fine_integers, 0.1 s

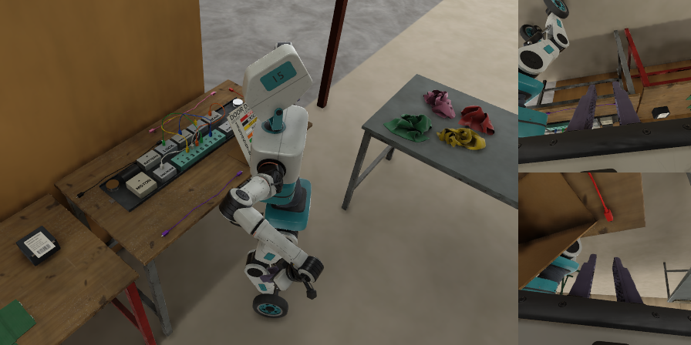R 15 -614 150, -38 60 -71, -85 -53 0, 31. L -2 555 226, 50 -30 -81, 52 86 0, 31. Base. Camera -32 1290 1496, 8 -69 -72, -99 -16 5
1464,-61371,15043,-22759,12622,9455,3100,-193,55501,22579,6827,24361,-2155,3090,0,0,0

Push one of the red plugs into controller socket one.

1439,-61572,14844,-22858,12454,9081,3100,-193,55497,22583,6831,24366,-2159,3090,0,0,0
